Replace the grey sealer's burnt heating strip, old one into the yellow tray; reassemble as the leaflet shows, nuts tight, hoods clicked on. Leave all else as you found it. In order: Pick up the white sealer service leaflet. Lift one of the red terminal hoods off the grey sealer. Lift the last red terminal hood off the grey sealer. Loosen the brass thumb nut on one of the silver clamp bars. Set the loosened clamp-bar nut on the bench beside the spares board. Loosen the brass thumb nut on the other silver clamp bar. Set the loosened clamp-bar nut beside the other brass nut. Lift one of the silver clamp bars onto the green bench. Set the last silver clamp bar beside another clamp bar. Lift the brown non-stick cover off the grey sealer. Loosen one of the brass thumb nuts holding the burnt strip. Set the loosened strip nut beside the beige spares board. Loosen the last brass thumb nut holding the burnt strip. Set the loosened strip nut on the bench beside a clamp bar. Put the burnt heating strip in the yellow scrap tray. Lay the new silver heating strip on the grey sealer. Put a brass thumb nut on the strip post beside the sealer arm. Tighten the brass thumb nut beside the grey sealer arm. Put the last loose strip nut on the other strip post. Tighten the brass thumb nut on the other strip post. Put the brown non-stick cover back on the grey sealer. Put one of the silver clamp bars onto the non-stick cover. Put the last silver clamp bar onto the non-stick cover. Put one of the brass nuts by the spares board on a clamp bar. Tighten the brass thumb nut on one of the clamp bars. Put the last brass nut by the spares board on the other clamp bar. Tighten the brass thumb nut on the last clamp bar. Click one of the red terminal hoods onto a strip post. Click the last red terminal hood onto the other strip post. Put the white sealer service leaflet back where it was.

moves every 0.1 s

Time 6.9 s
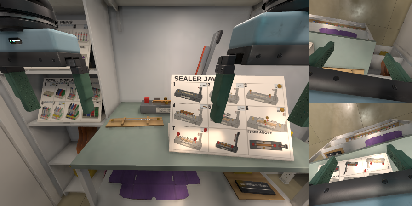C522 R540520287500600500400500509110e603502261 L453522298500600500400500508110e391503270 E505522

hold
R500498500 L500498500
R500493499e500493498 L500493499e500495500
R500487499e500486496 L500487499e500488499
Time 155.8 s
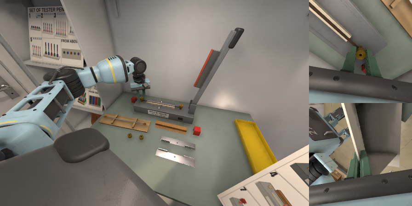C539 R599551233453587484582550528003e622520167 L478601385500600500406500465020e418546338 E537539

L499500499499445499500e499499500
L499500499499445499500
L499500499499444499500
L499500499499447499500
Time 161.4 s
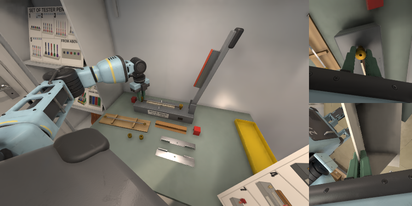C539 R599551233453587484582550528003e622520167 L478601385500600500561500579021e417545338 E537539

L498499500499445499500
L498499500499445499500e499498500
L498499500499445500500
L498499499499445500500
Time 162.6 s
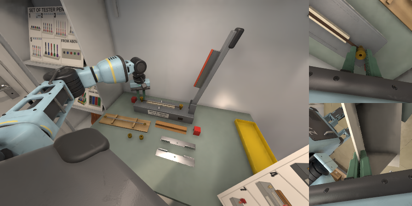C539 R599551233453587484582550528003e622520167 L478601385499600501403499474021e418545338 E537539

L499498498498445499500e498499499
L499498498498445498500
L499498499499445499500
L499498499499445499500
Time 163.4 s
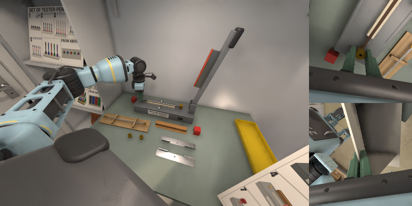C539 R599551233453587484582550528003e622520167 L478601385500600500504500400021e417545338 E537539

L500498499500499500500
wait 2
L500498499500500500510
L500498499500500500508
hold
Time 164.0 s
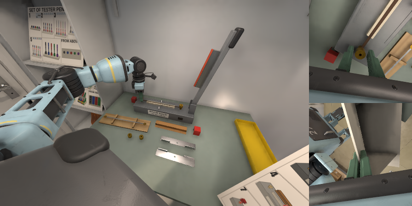C539 R599551233453587484582550528003e622520167 L478600385500600500504500400028e417545338 E537539

L499500500
L499500501500503500500
L500500500500519500500
L500501500501536500500
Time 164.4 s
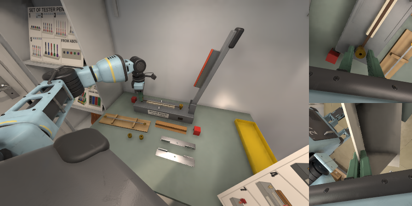C539 R599551233453587484582550528003e623520167 L478600385500600500492500400029e417545338 E537539

L500501500501548500500
L500500500501553500500e500498500
L500500500501555500500
L500500500501555500500
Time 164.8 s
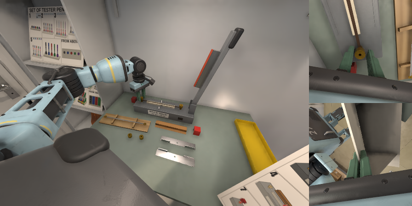C539 R599551233453587484582550528003e623520167 L478600385500600500425500434029e417545338 E537539

L499501500501555501500
L500500500501555501500e502498501
L500500500501555501500
L500500500501556500500
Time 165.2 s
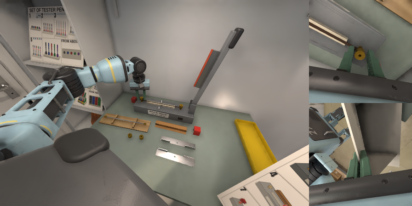C539 R599551233453587484582550528003e623520167 L478600385500600500400500510029e417545338 E537539

L500501500501556500500
L500500500501555500500e501498501
L500500500501555501500
L500499500501555501500
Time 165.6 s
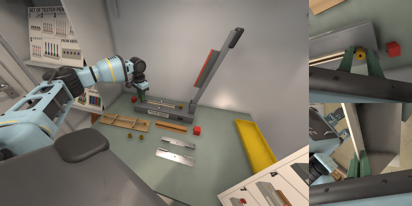C539 R599551233453587484582550528003e623520167 L478600385500600501440500580029e417545338 E537539

L500500500501555500500
L500501500501555500500e501498501
L499501500501555500500
L500500500501556500500
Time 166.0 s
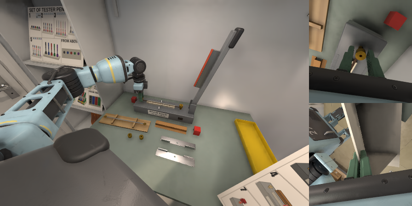C539 R599551233453587484582550528003e622520167 L478601385500600500518500598029e417545338 E537539

L500500500501555501500
L500500500501555501500e501498500
L500500500501555500500
L500500500501555500500
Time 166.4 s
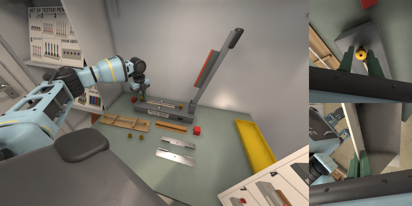C539 R599551233453587484582550528003e623520167 L478601385500600500585500552029e417546338 E537539

L499501500501555501500
L500500500501555500500e501498501
L500500500501550500500
L500499500501543500500
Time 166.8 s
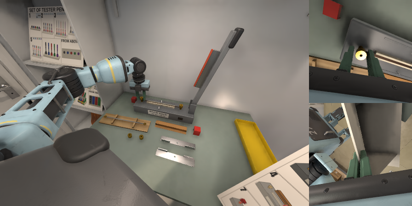C539 R599551233453587484582550528003e622520167 L478601385500600500597500476029e417545338 E537539

L500500500500527500500
L500501500500510500500
hold
L500500500500500500471
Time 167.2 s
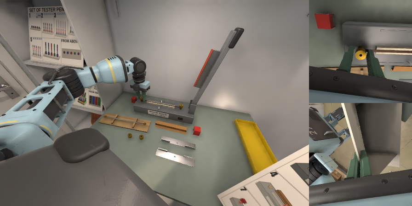C539 R599551233453587484582550528003e622520167 L478601385500600500588500453029e417546338 E537539

hold
hold
hold
L500500500500496500500
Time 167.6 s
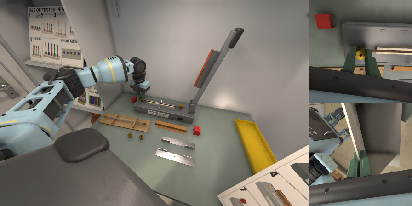C539 R599551233453587484582550528003e622520167 L478601385500600500588500453019e417546338 E537539

L500500500500481500500
L500500500499464500500e499498499
L499499500499452499500
L499499500499447499500
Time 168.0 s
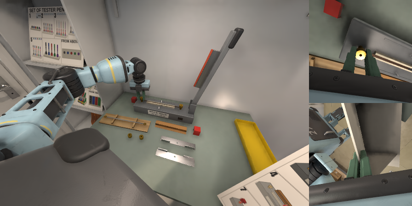C539 R599551233453587484582550528003e622520167 L478601385500600500600500498019e417545338 E537539

L499499500499445499500
L499499500499445499500e501498501
L499499500499445499500
L499499500499445499500
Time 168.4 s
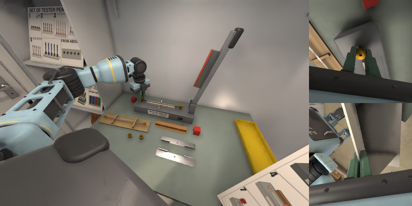C539 R599551233453587484582550528003e622520167 L478601385499600501569500572019e417545338 E537539

L498499500499444499500
L498499500499445499500e499498500
L498499500499445499500
L498499499499445499500
